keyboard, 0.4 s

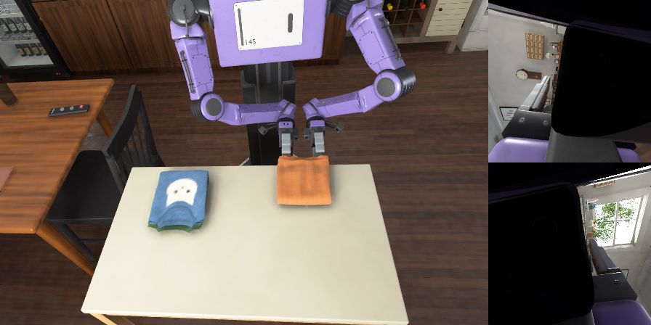R 69 868 751, -6 13 -99, -1 -99 -13, 74. L 182 867 746, -6 13 -99, 1 99 13, 74. Base. Camera 894, -7 76 64, 100 9 0

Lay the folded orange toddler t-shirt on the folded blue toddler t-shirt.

L> r2 w8
